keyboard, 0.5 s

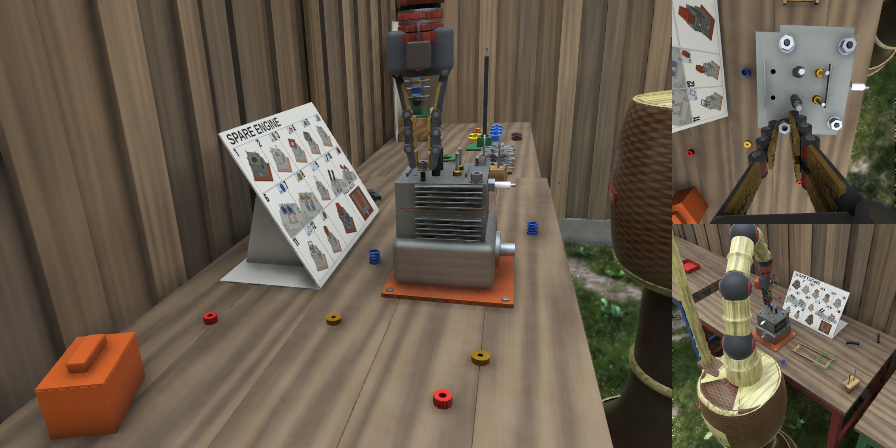R 121 163 763, 0 100 1, 97 0 -24, 15. Base. Camera 381, -2 33 94, 100 7 0

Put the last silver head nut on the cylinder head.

> f15 w1 x7
